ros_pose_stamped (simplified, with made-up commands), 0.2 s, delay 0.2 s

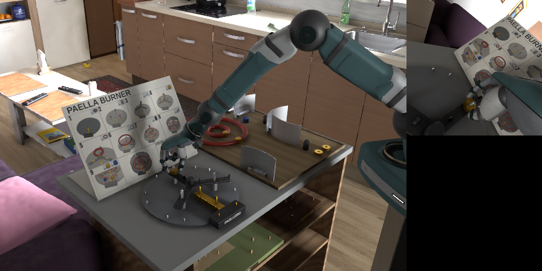R 611 -338 63, 0 0 -100, 84 -54 0, 7, tips 4 31 124, 27 63 125, 7 44 70. Base. Camera 778 742 751, -21 -86 -46, -97 23 1
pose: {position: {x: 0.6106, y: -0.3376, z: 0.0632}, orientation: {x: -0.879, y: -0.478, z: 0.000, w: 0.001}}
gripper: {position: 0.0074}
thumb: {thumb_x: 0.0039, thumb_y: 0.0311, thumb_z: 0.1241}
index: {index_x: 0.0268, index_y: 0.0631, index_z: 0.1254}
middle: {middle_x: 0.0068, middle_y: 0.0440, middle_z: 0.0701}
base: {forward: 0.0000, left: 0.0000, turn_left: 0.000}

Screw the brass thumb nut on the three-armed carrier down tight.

pose: {position: {x: 0.6101, y: -0.3376, z: 0.0630}, orientation: {x: -0.879, y: -0.477, z: 0.000, w: 0.001}}
gripper: {position: 0.0000}
thumb: {thumb_x: 0.0182, thumb_y: 0.0426, thumb_z: 0.1202}
index: {index_x: 0.0173, index_y: 0.0520, index_z: 0.1211}
middle: {middle_x: 0.0068, middle_y: 0.0440, middle_z: 0.0693}
